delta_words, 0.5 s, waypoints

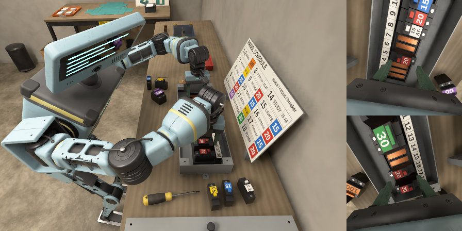R 111 607 505, 0 100 1, 99 0 -12, 65. L 100 610 814, 0 100 0, -100 0 -7, 65. Base. Camera 1565, -2 68 73, 100 2 0

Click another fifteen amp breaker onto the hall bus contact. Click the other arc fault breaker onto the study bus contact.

R right 29 up 12 near 141 cw 59 L left 60 up 13 away 115 ccw 31 tipleft 1 B500500500
